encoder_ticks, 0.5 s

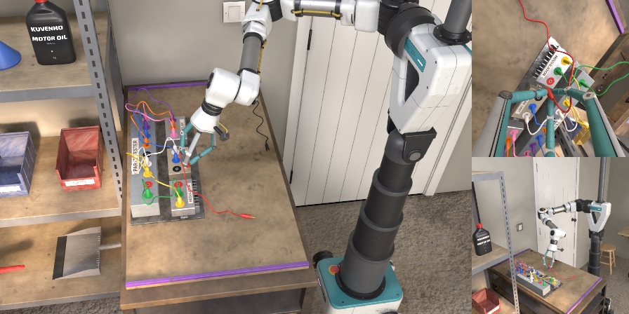R joints 83 38 -104 109 55 -68 76, 643 -100 139, 38 3 -92, 92 7 38, 9, tips 0 -13 197, 9 4 198, -8 4 198. Torso joints 542. Base. Camera 682 1005 1229, -12 -71 -70, -99 15 2
2988,2476,870,3286,2679,1273,2913,9,0,-13,197,9,4,198,-8,4,198,542,0,0,2048

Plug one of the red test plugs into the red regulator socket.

2941,2424,856,3205,2592,1298,2993,0,0,-1,193,-10,-6,190,9,-5,191,545,0,0,2048
